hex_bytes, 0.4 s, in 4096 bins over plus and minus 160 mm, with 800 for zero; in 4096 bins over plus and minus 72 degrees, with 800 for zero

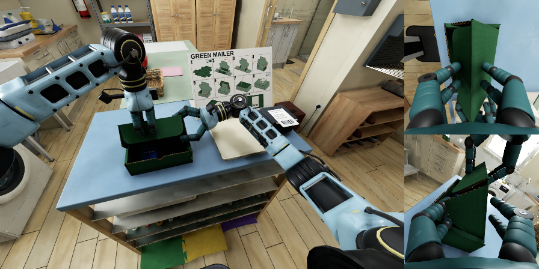R -75 356 402, -93 22 -29, -36 -49 80, 64, tips 19 -40 131, 19 40 131, -19 41 131, -19 -40 131. L -171 312 363, -3 100 3, -26 -3 96, 35, tips 19 25 131, 19 -26 132, -19 -29 132, -19 25 131. Base. Camera 1351, 0 70 72, 100 0 0

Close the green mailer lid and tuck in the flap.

81D7E07318008008006048017CA7FE80082E8008008288008007B77F58047FE7FF800800800D338007FA7F380080D7F38008327EF800800800800800800
